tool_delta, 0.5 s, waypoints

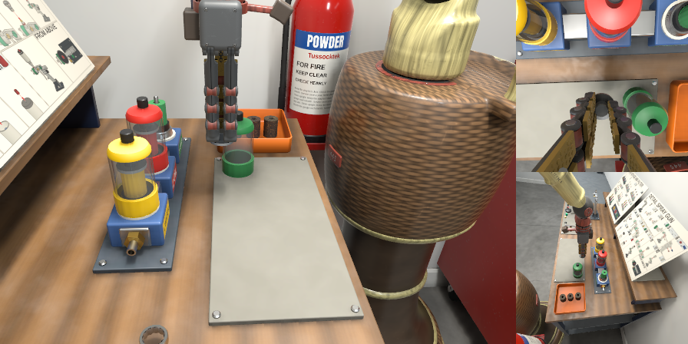R -47 252 533, -1 100 -1, -8 1 100, 16. Camera 1242, 2 53 85, 100 -3 0

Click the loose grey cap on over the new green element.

R564569436499500500492
